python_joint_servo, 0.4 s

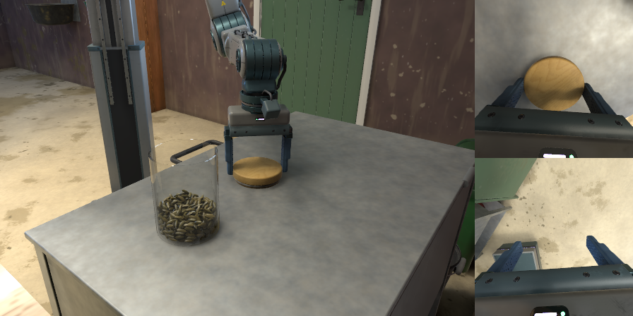R joints 41 22 61 17 -104 -11, 685 -464 206, 0 0 -100, 0 -100 0, 110. L joints 10 16 82 15 -93 -2, 524 370 26, 0 0 -100, 0 -100 0, 98. Torso joints 857. Camera 1193 265 353, -91 9 -41, 10 100 0
right.servo_j([0.715, 0.382, 1.071, 0.293, -1.812, -0.186])
right.gripper.move(0.110)
left.servo_j([0.181, 0.275, 1.434, 0.270, -1.617, -0.038])
left.gripper.move(0.098)
torso.move(0.857)

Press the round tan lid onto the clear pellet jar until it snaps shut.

right.servo_j([0.715, 0.383, 1.072, 0.294, -1.813, -0.185])
left.servo_j([0.181, 0.281, 1.477, 0.275, -1.648, -0.027])
left.gripper.move(0.087)
